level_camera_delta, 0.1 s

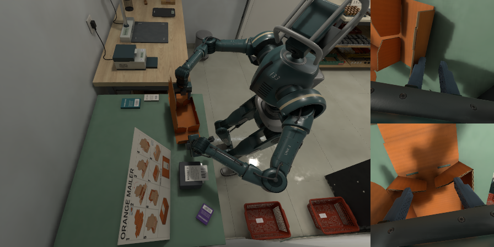R 22 823 727, 3 100 1, 98 -3 19, 76. L 70 855 408, -19 89 42, 17 45 -88, 26. Base. Camera 901, 4 84 54, 100 -5 0

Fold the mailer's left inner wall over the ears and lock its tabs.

R504512500500499498501 L491476524498487526517 B500500500
